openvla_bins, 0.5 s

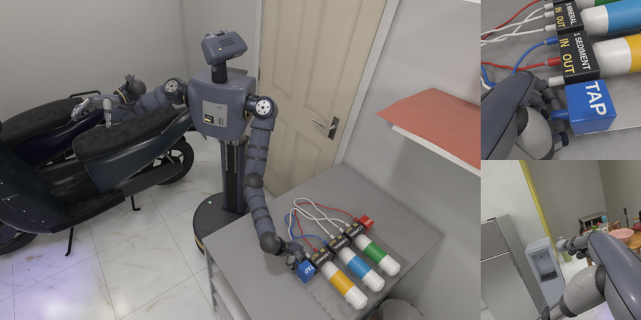R -545 -146 983, -16 92 -37, -93 -26 -25, 96, tips 15 -12 123, 21 106 124, 4 106 125, -13 107 122, -28 104 102. L 231 425 1074, 24 90 37, -67 43 -61, 1, tips 13 -36 105, 18 -58 107, 6 -45 63, -10 -42 56, -22 -42 51. Camera 1058, 1 -74 -67

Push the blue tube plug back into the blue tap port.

128 128 128 128 128 128 255 128 128 128 128 128 128 128 128 128 128 128 128 128 128 128 124 124 132 125 154 149 0 128 128 128 128 128 128 128 128 128 128 128 128 128 128 128
